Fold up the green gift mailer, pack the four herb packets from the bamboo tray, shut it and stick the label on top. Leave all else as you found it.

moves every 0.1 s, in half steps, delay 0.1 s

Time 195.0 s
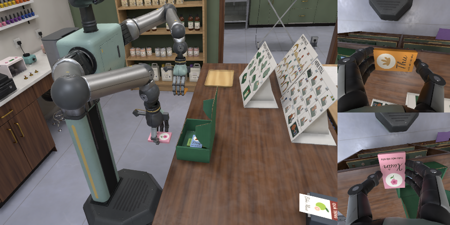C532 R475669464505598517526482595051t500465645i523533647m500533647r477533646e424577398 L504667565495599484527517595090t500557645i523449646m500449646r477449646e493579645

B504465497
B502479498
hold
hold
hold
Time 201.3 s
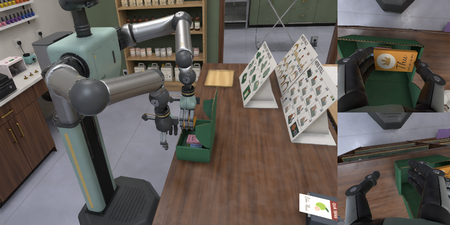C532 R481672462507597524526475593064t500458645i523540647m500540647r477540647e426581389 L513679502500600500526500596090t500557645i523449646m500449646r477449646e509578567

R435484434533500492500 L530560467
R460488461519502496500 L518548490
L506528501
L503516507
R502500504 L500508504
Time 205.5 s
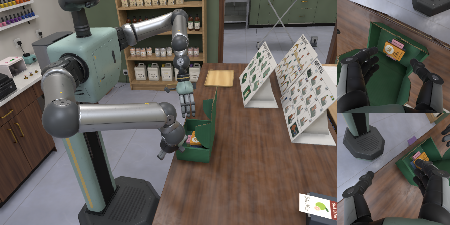C532 R490670449490574567575462554094t500443645i523555647m500555647r477555647e426588388 L509661506507592461489539591068t500545645i523460646m500460646r477460646e507578607

R527506505520522522500 L494462510475474499500
R524510510525520516500 L494460510475472499500e478502555
R520512513529522511500 L495460508475472499500t500499500
R518512513530522509500 L503464499475474499500
R519514514530522509500 L512468489475474499500
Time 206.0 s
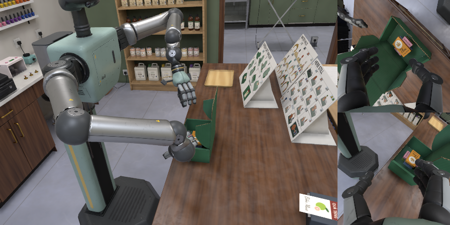C532 R496672452495555584589464528095t500443645i523556647m500556647r477555647e428598389 L509651508521580444468559574070t500545645i523457646m500457646r477457646e501580621

R521514515530522509500 L525468475473472498500
R518514516530524509500 L534472465473472498500
R517514515530524509500 L534474460475474499500
R517514515530522509500 L534470460476474497500
R518512516531522507500 L534470460476472497500
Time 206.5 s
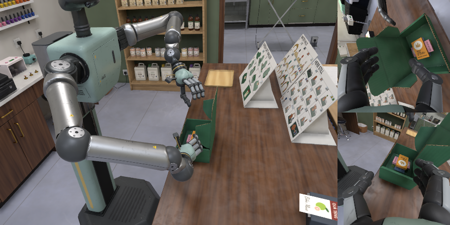C532 R503676456510530595595469499095t500443645i523556647m500556647r477555647e423613390 L519642498538565434454575547070t500545645i523457646m500457646r477457646e502584620

R519514519532524508500 L534472460473472498500e517510468
R518514516530524509500 L536472461473474498500
R516512517527522510500 L535474463476476497500
R510506511517514506500 L519482477485484498500
hold
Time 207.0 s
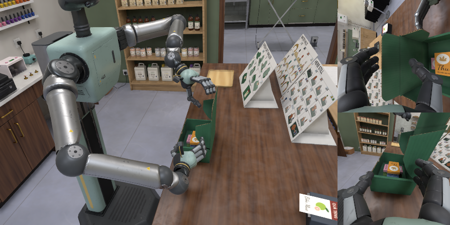C532 R508679460527508596595480475095t500443645i523556647m500556647r477555647e417629393 L528636488554551433447582520070t500545645i523457646m500457646r477457646e506587611

hold
hold
hold
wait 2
R496500502
hold
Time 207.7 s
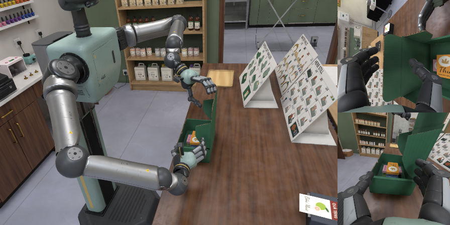C532 R508679460527507596595480475095t500443645i523556647m500556647r477555647e417629393 L528635488554550433447583519070t500545645i523457646m500457646r477457646e506587611

hold
hold
R504506519501502498500 L528512494
R509514534 L552528488
R507518526 L540536492500502500500e501528498
R504512509500502500500 L515532498e500522500
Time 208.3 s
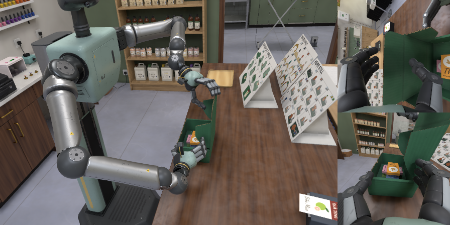C532 R509681464528506596594480474095t500443645i523556647m500556647r477555647e418632395 L535640486554550433447583520070t500545645i523457646m500457646r477457646e506591611

R498506503 L503532502498500499500e501522503
Ri500500499 L499528502e498518499
L499518502e502516501
L499504502e500508500
Le500502500
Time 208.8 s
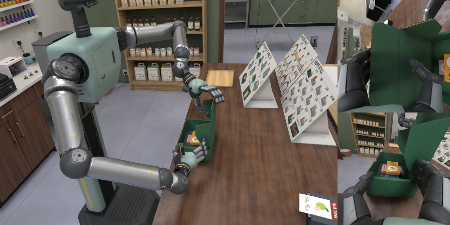C532 R509683465529506596594480473094t500444645i523555646m500556647r477555647e418632395 L536647485554550432448583519070t500545645i523457646m500457646r477457646e506595611

hold
hold
R497504501
R497510501
R499512502
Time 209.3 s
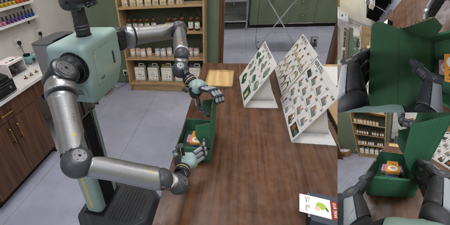C532 R509684465529506596594480473095t500443645i523556646m500556647r477555647e418632396 L536647486554550432448583519070t500545645i523457646m500457646r477457646e506595611

R499516502
Rt500499500i500500501
hold
Rt500498500
hold
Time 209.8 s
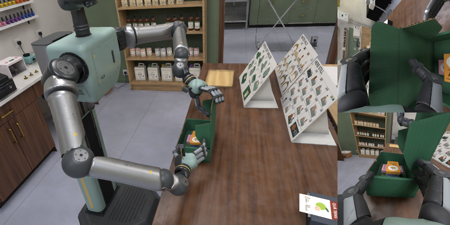C532 R509684465528505596595482473094t500444645i523556647m500556647r477556647e419633396 L536647486554550432448583519070t500545645i523457646m500457646r477457646e506595611

R497514501t500498500 L500498500498500499500
R497516501 L501500498495502490500
Rt500497500 L503502499491506480500
L504504500487506475500
L503504502485506474500
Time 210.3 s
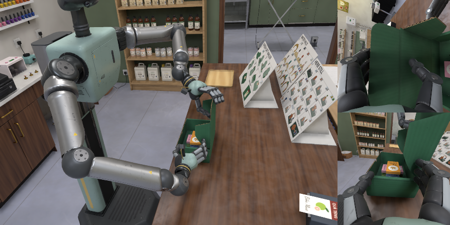C532 R509684465528505596595482473094t500444645i523556647m500556647r477556647e419633397 L537647485557539428458590515070t500545645i523457646m500457646r477457646e505601614

L496508502485506472500
Rr500499500 L492510502484504469500e491554499
Rt500496499i500499499 L496510502485502472500e494550491
L503510502487500475500i500503500e494548487
L507512500487500475500e494548482
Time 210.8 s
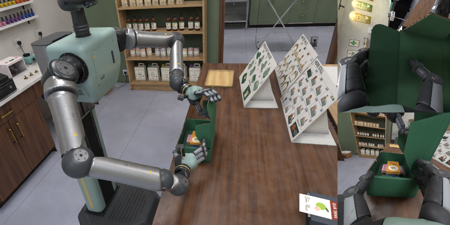C532 R509684465528505596595482473094t500444645i523555646m500556647r477556647e419634397 L535648485561516422481598505071t500545645i523455646m500457646r477456646e502613614

Rt500495499i500501500 L504516500487502475500t500499501r500502501e492552479
L497528501486502473500i500504501e490558475
L492540502486500473500e487568468
Rt500495500 L491554504487500475500i500505500e483570466
L491554504488500481500m500501501r500504501e481562470
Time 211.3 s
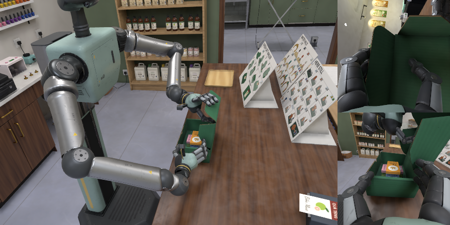C532 R509684465528505596595482473094t500444645i523556646m500556647r477556647e419634397 L534655485562494421503600495070t500544645i523455647m500457646r477455647e500627608

R497516501 L493536503493500489500i500505499r500504500e487538480
Rt500495499 Li500506499r500504500
hold
Rt500494499 Lt500500499i500507499m500500499
hold
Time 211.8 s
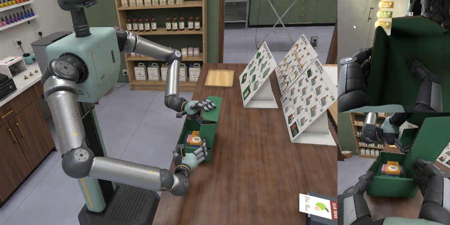C532 R509684465528505596595482473094t500443645i523556646m500556647r477555647e419634397 L534659485562489422508599492070t500544645i523456647m500457647r477458647e498632606

Ri500499500
L502500501499502502500t500502500m500499500r500501500
L503474502503502514500t500505500i500502500m500496500r500496500
L506442501511504528500t500508500i500497500m500492500r500491500
Rt500494499 L503440502515504533500t500511500i500491500m500490500r500486500e522410544
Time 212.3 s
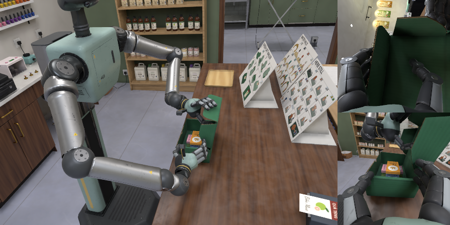C532 R509684465528505596595482473095t500443645i523555646m500556647r477555647e419634397 L534655485562495422501600494074t500547645i523457646m500455646r477456647e499630607

L498458503517502534500t500512500i500486500m500489500r500483499e518416532
L494478501516502536500i500488500m500492500e511424528
Ri500501501 L493486500516504536500r500496500e509428520
Rt500494499 L494490501517504534500r500501500e509428512
L494492501518502535500r500503500
